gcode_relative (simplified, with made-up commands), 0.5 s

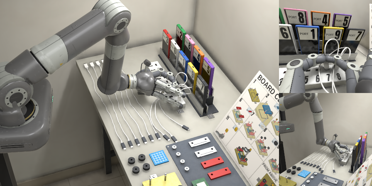R 635 340 72, 98 14 -17, 14 -99 2, 0, tips 0 -11 158, 30 126 155, 0 7 161, -30 123 158. Base. Camera 361 -1024 1251, 7 74 -67, 100 -9 1

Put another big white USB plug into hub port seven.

G91 G1 X-9.9 Y-10.5 Z-13.1 A0.1 B0.2 C0.2 S0.4
